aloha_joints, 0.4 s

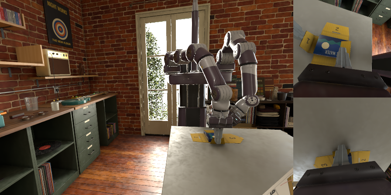R joints -17 90 -14 65 4 44 -162, 529 -37 894, -12 1 -99, -8 -100 0, 0. L joints -4 53 59 54 77 48 21, 403 3 897, -7 -71 -70, -100 6 3, 0. Torso joints 884. Base. Camera 1190 -309 1211, -98 -7 -16, -7 100 -4
[-0.076, 0.932, 1.029, 0.947, 1.336, 0.830, 0.358, 0.00, -0.292, 1.577, -0.238, 1.138, 0.067, 0.773, -2.824, 0.00, 0.884, 0.000, 0.000, 0.000]

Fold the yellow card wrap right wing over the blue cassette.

[-0.082, 0.945, 1.028, 0.939, 1.336, 0.818, 0.356, 0.00, -0.308, 1.495, -0.177, 1.333, -0.010, 0.469, -2.749, 0.00, 0.883, 0.000, 0.000, 0.000]
